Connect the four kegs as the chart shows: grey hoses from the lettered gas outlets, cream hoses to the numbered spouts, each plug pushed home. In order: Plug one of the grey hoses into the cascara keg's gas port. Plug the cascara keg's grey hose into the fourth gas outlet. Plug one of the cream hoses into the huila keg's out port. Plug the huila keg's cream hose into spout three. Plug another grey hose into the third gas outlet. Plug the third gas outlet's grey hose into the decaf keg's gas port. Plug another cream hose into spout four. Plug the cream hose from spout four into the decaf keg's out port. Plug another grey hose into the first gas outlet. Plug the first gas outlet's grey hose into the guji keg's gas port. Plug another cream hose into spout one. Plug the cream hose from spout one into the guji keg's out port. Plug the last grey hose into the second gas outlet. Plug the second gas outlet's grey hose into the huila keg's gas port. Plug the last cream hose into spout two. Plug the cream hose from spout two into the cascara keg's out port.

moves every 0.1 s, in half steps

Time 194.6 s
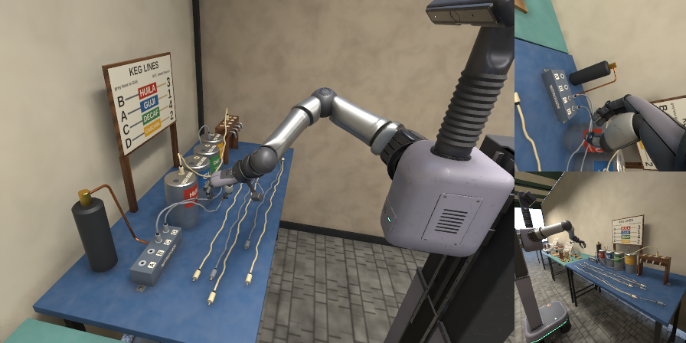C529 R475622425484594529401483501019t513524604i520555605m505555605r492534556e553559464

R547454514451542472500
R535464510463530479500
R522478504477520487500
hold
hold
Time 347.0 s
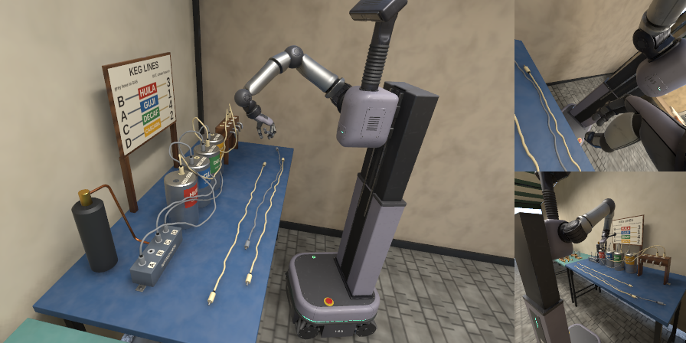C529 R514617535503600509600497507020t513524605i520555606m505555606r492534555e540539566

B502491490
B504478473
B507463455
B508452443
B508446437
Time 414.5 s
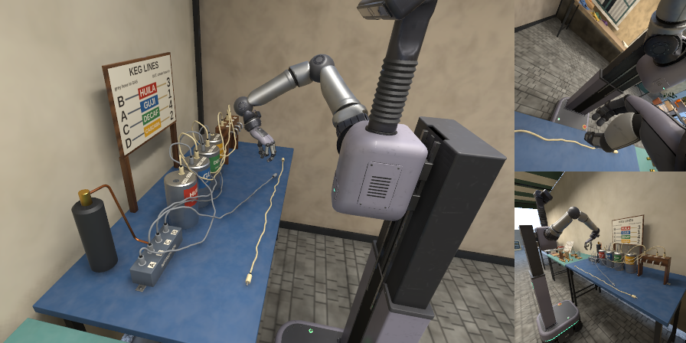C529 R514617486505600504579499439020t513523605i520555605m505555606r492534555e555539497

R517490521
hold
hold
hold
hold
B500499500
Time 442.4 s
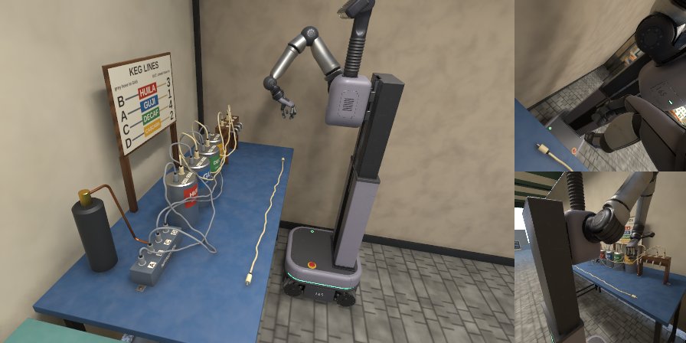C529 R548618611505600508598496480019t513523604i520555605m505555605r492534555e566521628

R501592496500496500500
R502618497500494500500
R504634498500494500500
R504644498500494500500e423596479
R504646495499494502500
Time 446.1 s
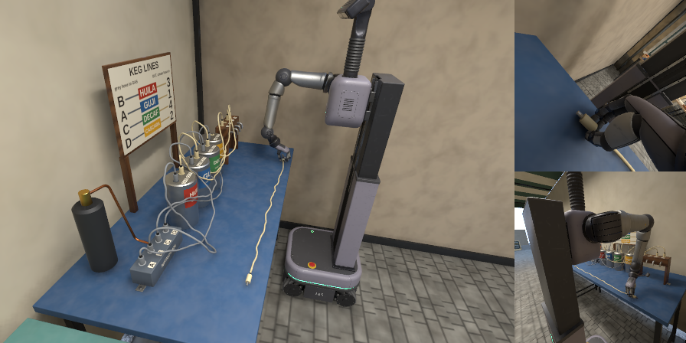C529 R548682610505600508599496488013t512525605i520552605m505548605r492534555e539570622

Rt500502500m500500499
Rt501508498i499497500m500499499r500500499
Rt501512497i499496499m500498498r500500497
Rt500508498
Rt500508498m499496499
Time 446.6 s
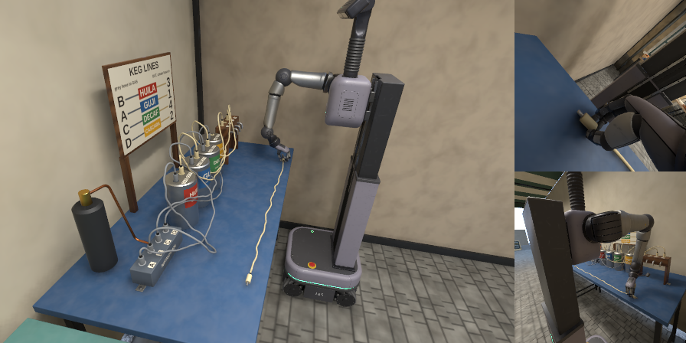C529 R548682610505600508599496488010t513527604i520552605m506548605r492534553e539570622

Rt501510497i499496499m499495498r500500498
Rt501511497i499495499r500500498
Rr500500498
Rt501511497m500494498r500500498
Rt501512496i499494498r500500498
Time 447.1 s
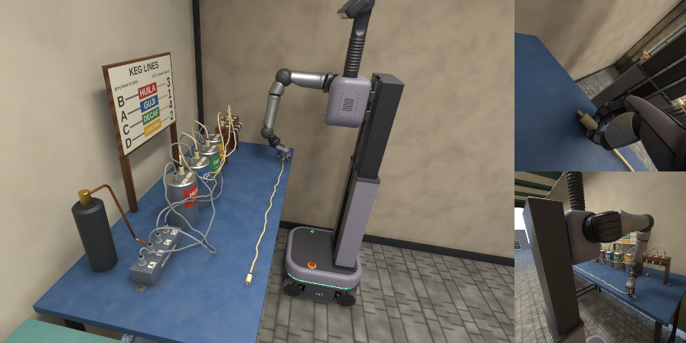C529 R548682610505600508599496488010t513528604i519552605m505548605r492534550e539570622

Rm500494497r500501498
R501494498t501513496i499493498m500493497r500501498
R501486498
R498472496500500503500r500501499
R496456492501502506500t501514496
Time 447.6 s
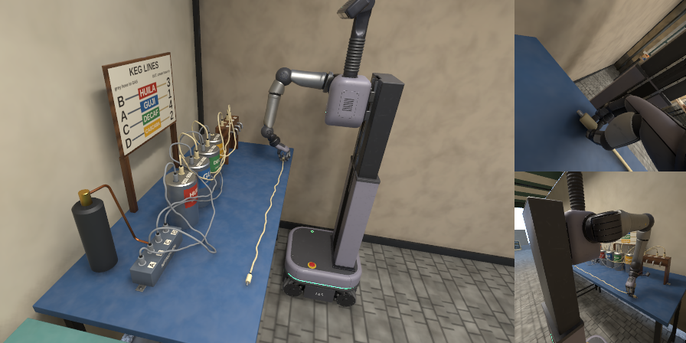C529 R548680610504600508599497488010t513528604i519551605m506548605r492535547e540568622

R489432481499508512500r500501499e510428497
R483414469498512519500t501515495i499493498
R476396456498516526500i499492498m499492497
R472386448498520532500t501516494m499492496
R467378444499522534500m499491496
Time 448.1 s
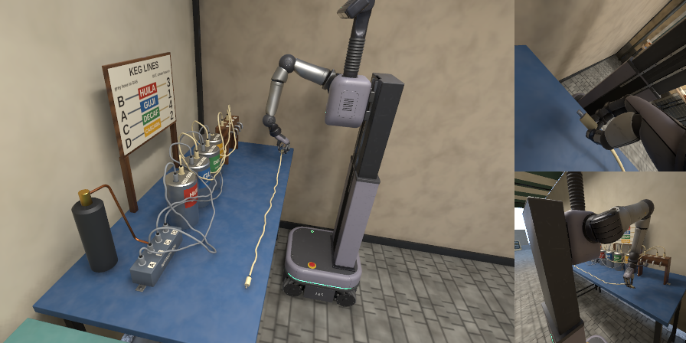C529 R544664604492599508598509481009t513528604i519551606m506548606r492536547e543550621

R465376443498524536500i499491497
R465376440498524536500
R467378442496524538500
R463382446496524538500
R459390456495526539500e578410487
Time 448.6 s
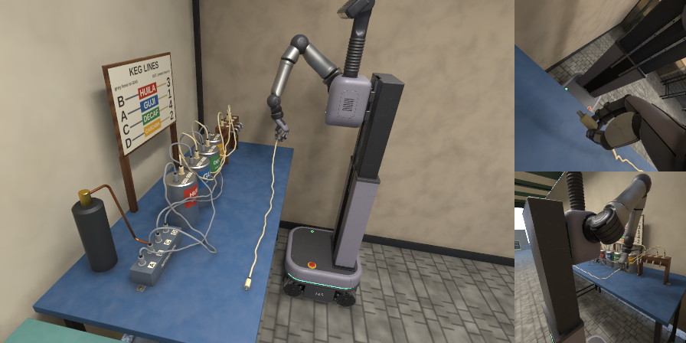C529 R536641594469595510588532466009t513528604i520551606m505548606r492536547e555528619

R448404475493530542500e575426494
R439420494490534545500
R430434512488540549500
R425446526485542549500
R420450532484544551500
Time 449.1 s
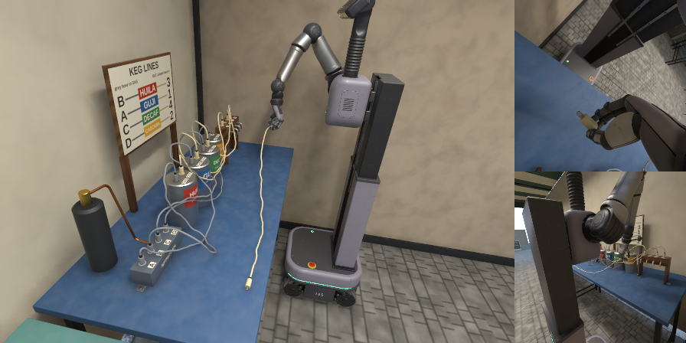C529 R523625593445582515565553445009t513528604i520551606m506548606r492536547e568517619

R419454533484544551500
R419454533485544552500
R417454532485544552500
R417454532485546552500
R417454532485546552500
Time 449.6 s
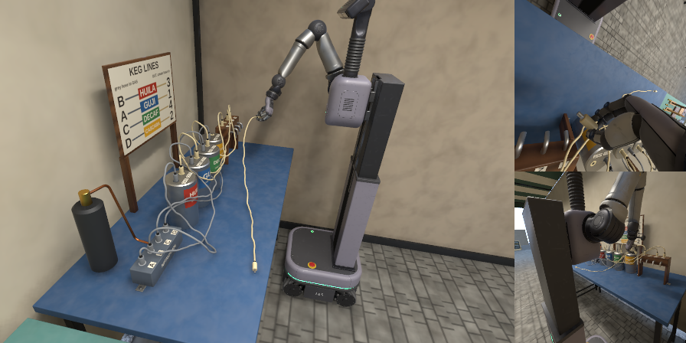C529 R507616600427562527526562426009t513528604i520551605m506548606r492536547e573514620

R417454532485546552500
R414454533487544553500
R414456533484544553500e479508474
R413456531483542552500e472516481
R413462531478536549500e466524512
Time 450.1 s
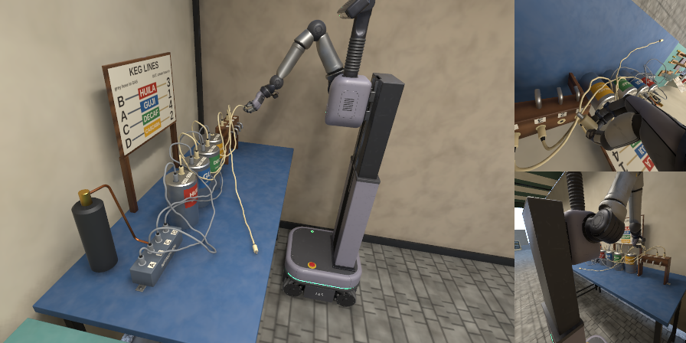C529 R490606608420539546481556419009t513528604i520550605m506548606r492536547e571514616

R411466530470528545500e462536546
R410474529460516540500e458554597
R407480529449506537500e462576635
R408486531444498533500e467596651
R413490531446496531500e476608643
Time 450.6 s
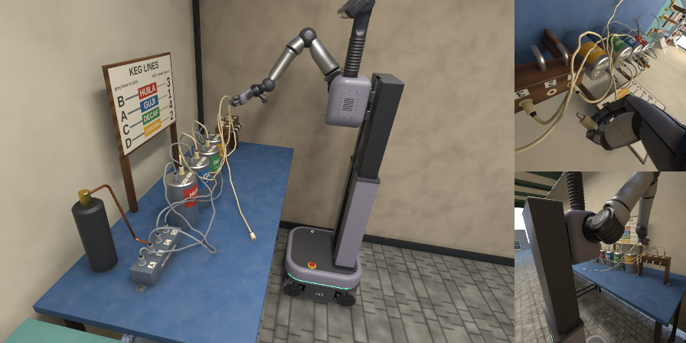C529 R473601614417530547460525412009t512528604i520550605m506548606r492536547e564525632

R431492528455496526500e485600615
R447492523467496520500e492582582
R469494514e497554550
Re498530526
hold
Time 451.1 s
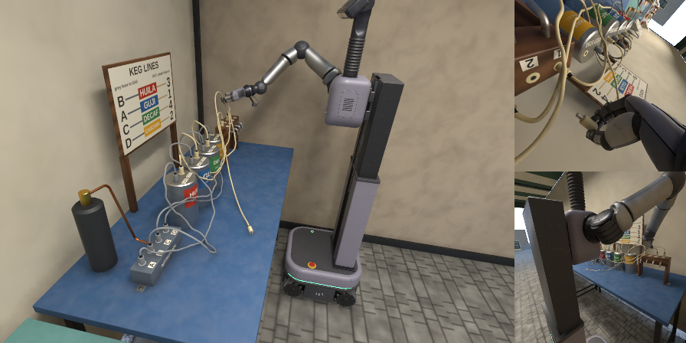C529 R462600618412528539460501408009t512528604i520550605m506548606r492536547e562539648

hold
R501498496499500502500
hold
R502498497
hold
hold
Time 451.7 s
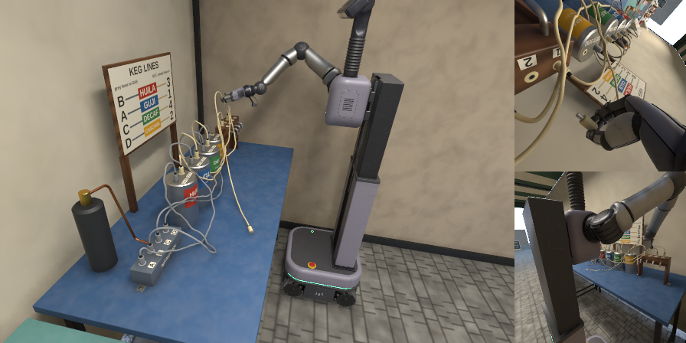C529 R462600618412527538460500408009t512528604i520550605m506548606r492536547e562540649

hold
R504524498500500507500
R507550498498500516500
R512580497496502525500
R516596499494502531500
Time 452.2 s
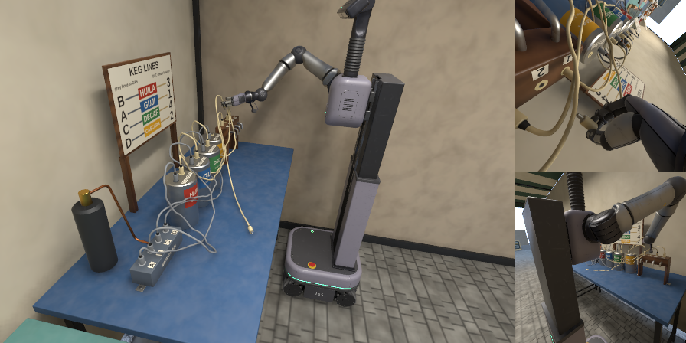C529 R463607618410521538460496408009t512528604i520550605m506548606r492536547e560545650

R517598498494502531500
R517588498495502529500
R512566497497502520500
R508544496
R505528496
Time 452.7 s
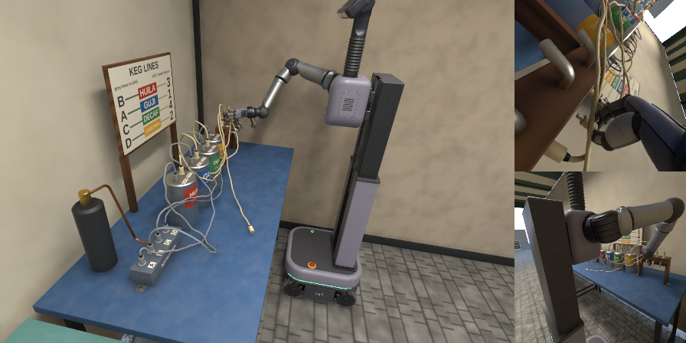C529 R465621618408508539460488409009t510528604i520550605m506549606r492536547e554560650

R502520497
R501518498
R501516498500500500500e499514502
R501514498e499514502
R501512498e499514502
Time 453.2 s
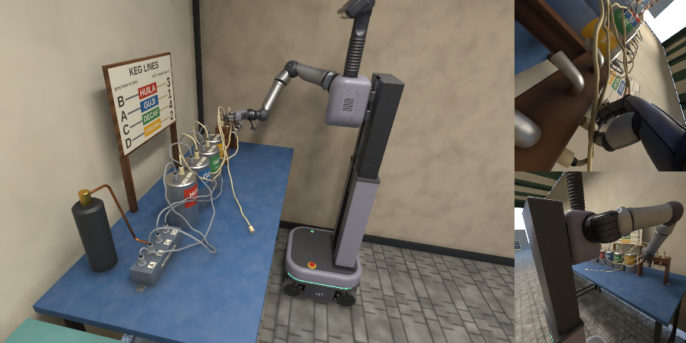C529 R465624618408507539460487409008t507528604i520549605m506549607r492536547e553563650

R501510498
hold
hold
R500506497
hold
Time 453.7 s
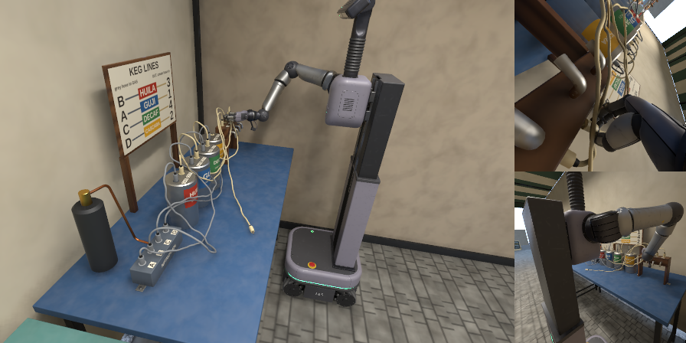C529 R465624618408507539460487409008t505529603i519548605m506550607r492536547e553564650

hold
hold
hold
hold
hold
hold
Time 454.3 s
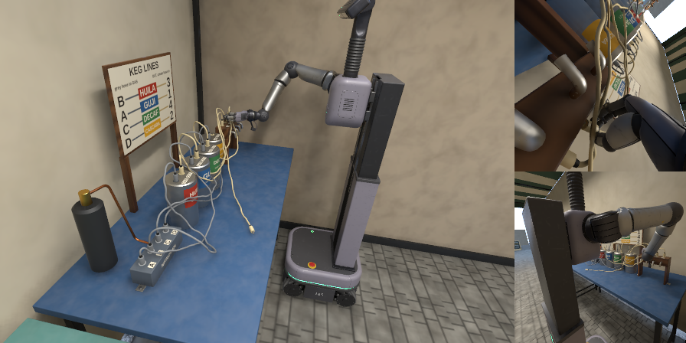C529 R465624618408507539460487409008t505529603i519548605m506550607r492536547e553564650

hold
hold
R501508498
R501512498
hold
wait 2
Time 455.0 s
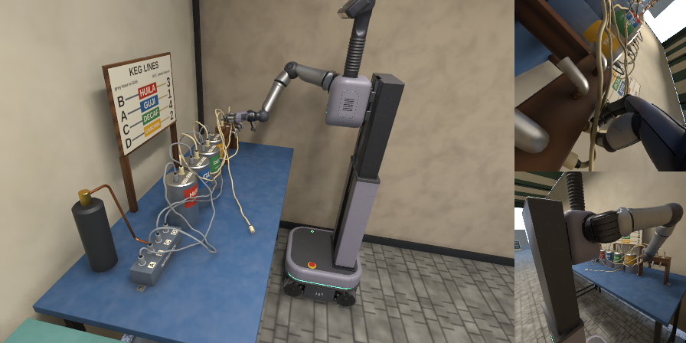C529 R465625618408507540460487409007t504529603i519547604m506550607r492536547e552565649

hold
hold
hold
hold
hold
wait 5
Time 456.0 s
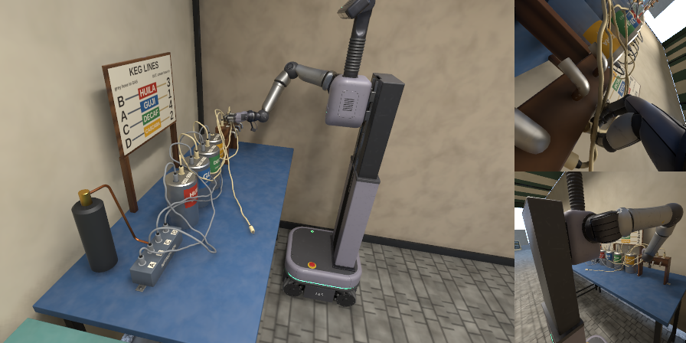C529 R465625618408507540460487409007t503529603i519547604m506550607r492536547e552565649

R500512500497500500500t511517495i499495498m499487494
R500518503494500501500t511518495
R502524504i499494498
R504528505494500501500t511518494m498486493
R502526504494500501500
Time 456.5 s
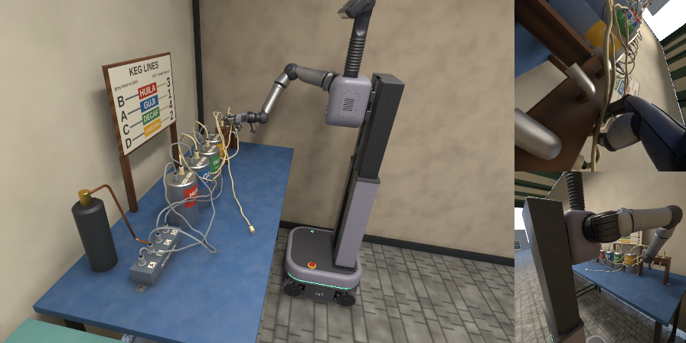C529 R465627619408506539460484410004t499532602i519545604m508550607r492536547e552567649

R500526503
R500524503
R502520504497500498500
Rt512509498i500498499
R503514502
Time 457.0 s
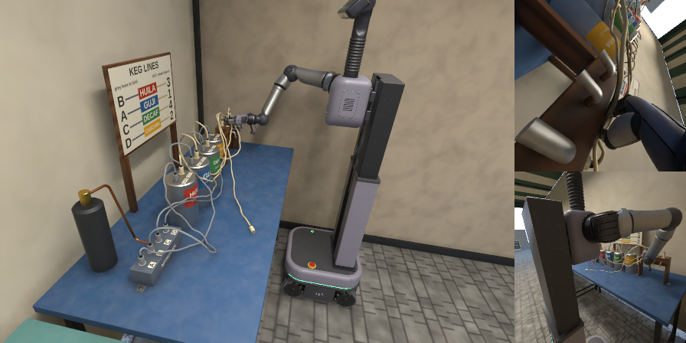C529 R466629620408507539460482410000t502540599i518541602m507544604r492536547e552569649

R502514501
hold
hold
hold
R500506493505500496500m498492496
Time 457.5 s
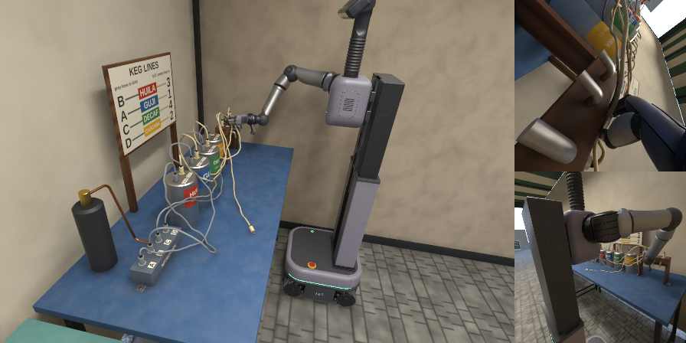C529 R466629620408507539460482410000t502540599i519541602m507544605r492536547e552569649

R498498486508498496500
R499492484511498496500
R498490486
R500492490t511502500i500504501m498496497r500499502
R500496493504500498500t509490504i501511503m499506500r500499504
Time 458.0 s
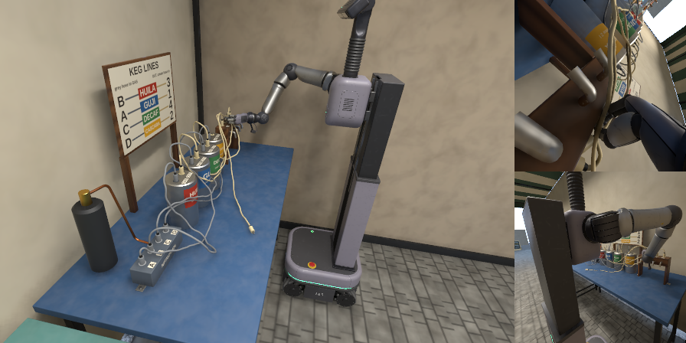C529 R465628618408507539460486409000t504539600i519542603m506545605r492536548e552566649

Rt507483504i501516503m499512500r500498508
Rt508482504i501513502m500512500
Rt508484503
Rt509487502r500500502
Rt509490501
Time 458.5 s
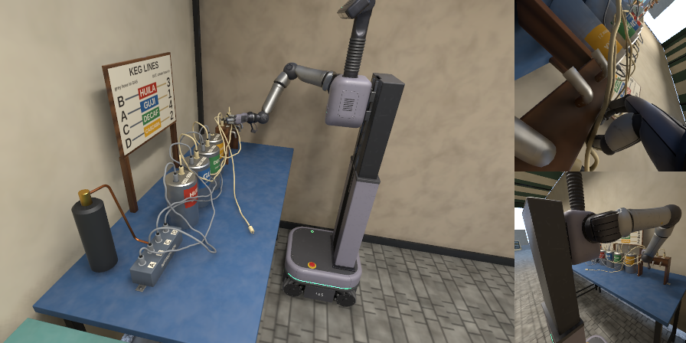C529 R465627617408507539460488409024t510521604i520557605m506558605r492534555e552566649

hold
R508504499t508494500
R521502496
R539494489t507496501
R555482481e519482522
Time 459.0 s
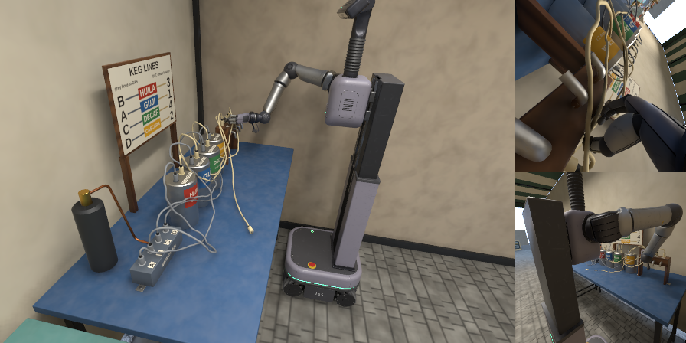C529 R468627617408507539460488409028t513517604i520558605m506558605r492534556e552565649

R569460472t507499501
R576438467
R570432471t503500500
R559438475t499501500
R538458484t495503500
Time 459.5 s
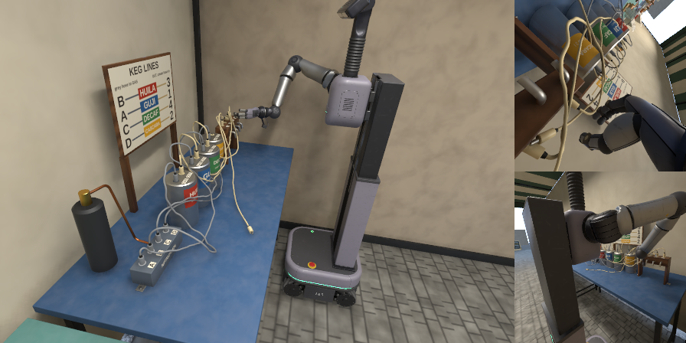C529 R481616611408507539460488409028t517518605i520558605m506558605r492534556e558557654

Rt495504500
hold
R502496497
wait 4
R501498496
hold
hold
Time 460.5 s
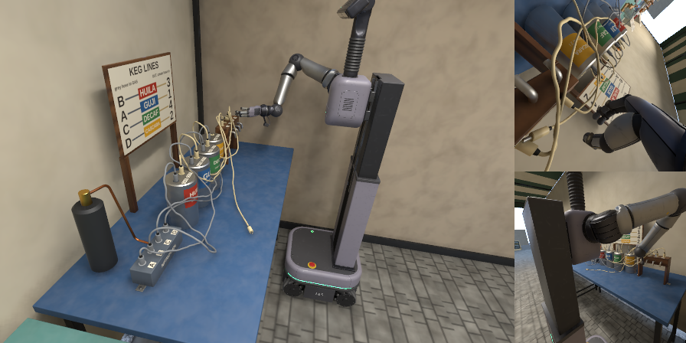C529 R482615611408507539460488409024t513521605i520558605m506558605r492534556e559555654

hold
hold
R500494497494504495500t499499499i500501500
R500486497489508489500
R495472496479518479500
R494460495469526468500t500499500
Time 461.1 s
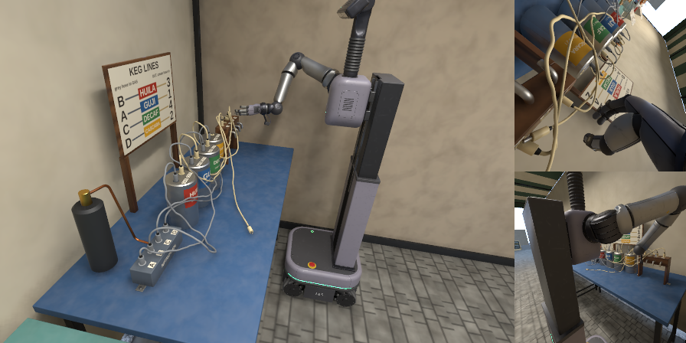C529 R482613611411516543454484412026t513520604i520558605m506558605r492534556e560553654

R494450495460532460500
R494444495457534454500e528440496
R492442497454536452500e530436490
R491442495452536451500e529434482
R491442495452538451500e528430474
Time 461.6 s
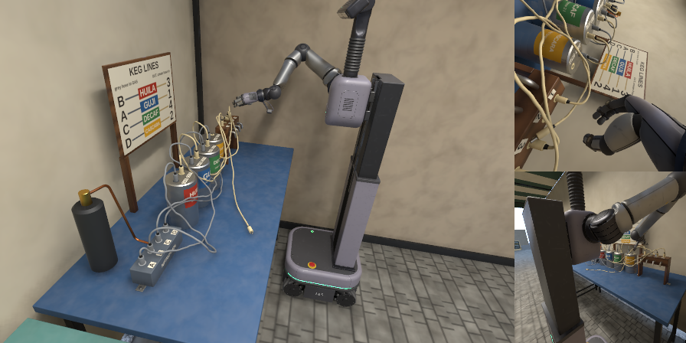C529 R481604611433554551430478432026t513520604i520558605m506558605r492534556e564542653

R490442497452538451500e524432468
R488446499451538452500
R483454499449540455500
R478470503447542464500
R467488507446546471500
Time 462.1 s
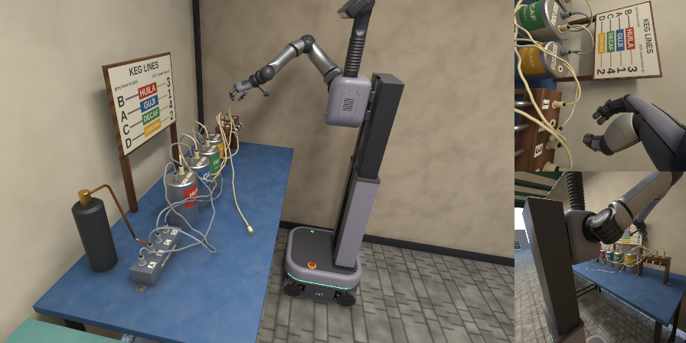C529 R478597612465584541410482460026t513520604i520558605m506558605r492534556e567531646

R460506512447552480500
R454520517448554483500
R451526521447556487500
R450530522449558488500
R452532523449558488500
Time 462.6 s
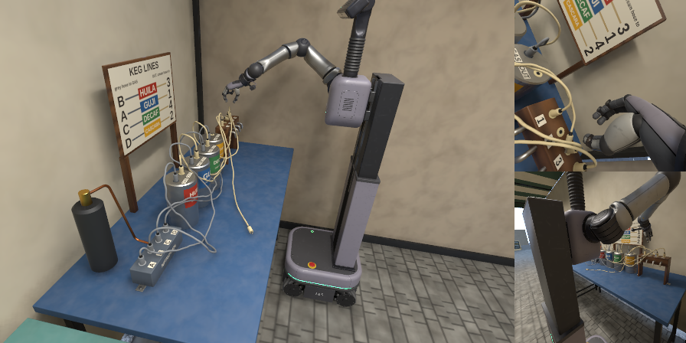C529 R470601615485597517401485501026t513520604i520558605m506558605r492534556e562535644

R452532523449558488500
R453532522450556489500
R456530521453552492500
R464524518462542494500
R473518512471532495500
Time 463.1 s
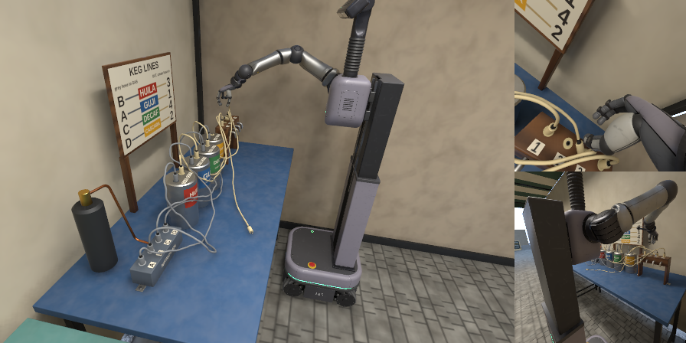C529 R462607619493599489407497537026t513520604i520558605m506558605r492534556e555544643

R485508506482520497500
hold
hold
hold
hold
R501510496
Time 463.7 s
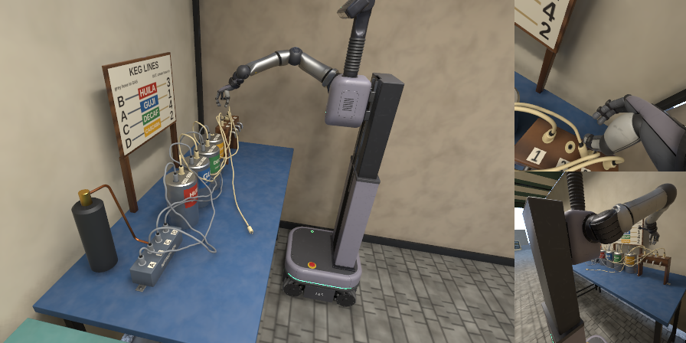C529 R460608619493598484410500543026t513520604i520558605m506558605r492534556e553546642

R499524494
R497546490
R497560488
R497572485
R497574485
